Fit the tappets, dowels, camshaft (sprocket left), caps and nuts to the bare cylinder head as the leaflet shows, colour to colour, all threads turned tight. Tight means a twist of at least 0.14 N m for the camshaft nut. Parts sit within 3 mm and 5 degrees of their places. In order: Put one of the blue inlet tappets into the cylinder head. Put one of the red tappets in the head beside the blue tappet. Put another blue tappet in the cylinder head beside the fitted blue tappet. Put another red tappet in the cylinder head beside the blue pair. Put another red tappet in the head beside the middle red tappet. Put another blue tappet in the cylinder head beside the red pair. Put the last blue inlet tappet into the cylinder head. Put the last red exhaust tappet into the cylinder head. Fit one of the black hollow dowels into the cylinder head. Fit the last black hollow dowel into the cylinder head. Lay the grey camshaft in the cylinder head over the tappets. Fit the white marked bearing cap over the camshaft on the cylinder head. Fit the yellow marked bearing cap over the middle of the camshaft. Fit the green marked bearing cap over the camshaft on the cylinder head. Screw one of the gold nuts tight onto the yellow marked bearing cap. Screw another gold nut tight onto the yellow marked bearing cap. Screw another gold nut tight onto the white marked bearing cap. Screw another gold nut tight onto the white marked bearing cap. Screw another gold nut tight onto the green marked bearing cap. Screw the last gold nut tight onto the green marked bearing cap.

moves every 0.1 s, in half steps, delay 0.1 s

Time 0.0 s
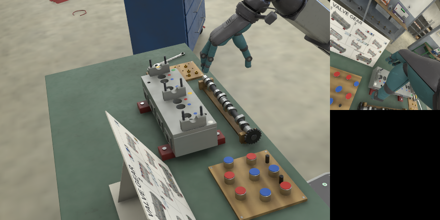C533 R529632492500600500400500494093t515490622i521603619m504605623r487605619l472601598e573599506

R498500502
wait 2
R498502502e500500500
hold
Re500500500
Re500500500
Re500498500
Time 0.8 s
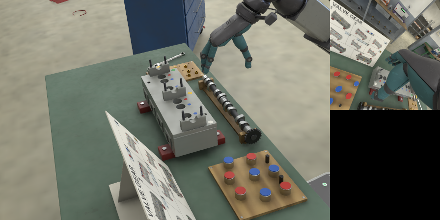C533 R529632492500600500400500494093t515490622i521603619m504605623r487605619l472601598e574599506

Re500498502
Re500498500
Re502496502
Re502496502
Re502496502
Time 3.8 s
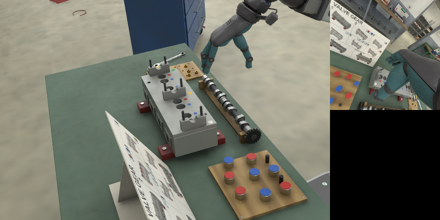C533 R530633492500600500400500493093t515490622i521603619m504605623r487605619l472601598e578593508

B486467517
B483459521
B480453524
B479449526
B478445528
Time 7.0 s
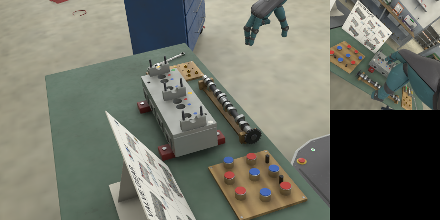C533 R563631529500600500405500470093t515492622i524602620m506604623r491532579l481533571e606593555

R482518484t500511500i500492502m500489500r500500499
R473540475t500511500i500491502m500489500
R464558465t500511500i500491501m500489500
R457572457t500510500i500490501m500489500
R453580452t500507500i500489500m500489500
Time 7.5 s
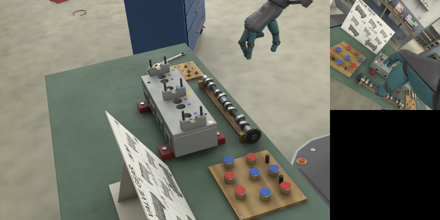C533 R557641522500600500405500470064t515508622i524588623m506587623r491532578l482533570e601598550

R451584452t500506500i500489500m500495500
R451584452t500505500i500496500m500495500
R451586452t500506500i500496500m500496500
R451586452t500499500
R452586450t501508498i499491499m500492498r500499496l501499498
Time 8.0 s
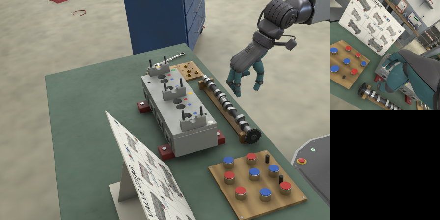C533 R544665508501600500405501470044t515518622i524577623m506576623r491532578l482533570e589616537

R452586450t500498500i500499500m501500500r500500499l500500501
R452584450t500501500m500501500l500500501
R451582452t499499501r500500501
R457578457
R464568463500502502500i500501500
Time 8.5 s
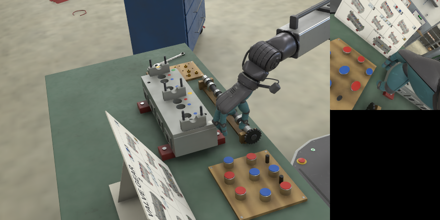C533 R531688494501600500405501470041t515519622i524575623m506575623r491532578l481532571e576636524

R475552475
R486534486
R493518495
R496506500
hold
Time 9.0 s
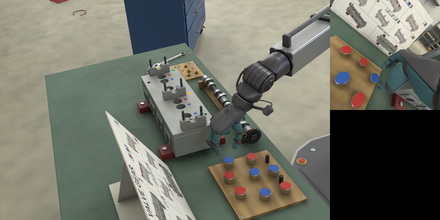C533 R526699489500600500404500471041t515519622i524576623m506575623r491531578l481532571e570647517

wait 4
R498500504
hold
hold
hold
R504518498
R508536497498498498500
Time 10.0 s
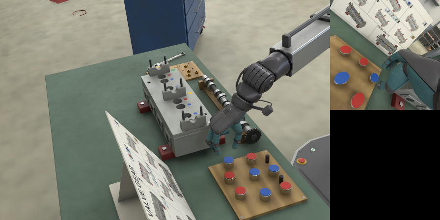C533 R526699489500600500404500471041t515519622i524576623m506575623r491531578l481532571e570647517

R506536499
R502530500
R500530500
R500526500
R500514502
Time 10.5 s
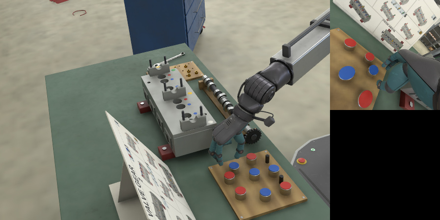C533 R528709488501600500405501470041t515519622i524576623m506575623r491531578l481532571e571655517

hold
hold
hold
R500476496500506500500
R503454490500512500500
R509448479500516500500
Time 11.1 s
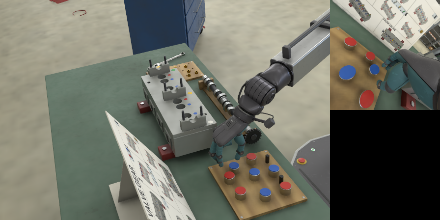C533 R528708488501600500404501472041t515519622i524576623m506575623r491531578l481532571e571655516

R514456469500516500500
R511474473500512500500
R506492485500508500500
R503500494
hold
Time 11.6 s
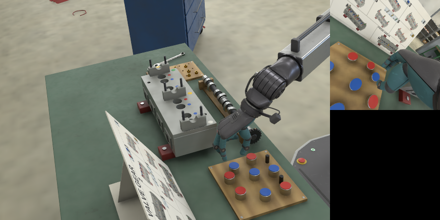C533 R531699482500600500401500484041t515519622i524576623m506575623r491531578l481532571e575647508

hold
hold
R498520502
R498538502
R498538502
